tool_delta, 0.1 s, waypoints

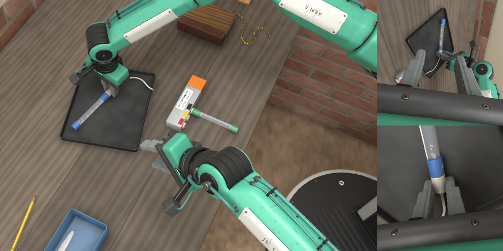R -168 1050 671, 0 100 0, -82 0 58, 17. L -35 827 373, -62 65 44, -46 -75 47, 42. Camera 1072, 4 88 47, 100 -5 0

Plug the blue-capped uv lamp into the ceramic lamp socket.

R500500507501501499483 L500500500499500500500
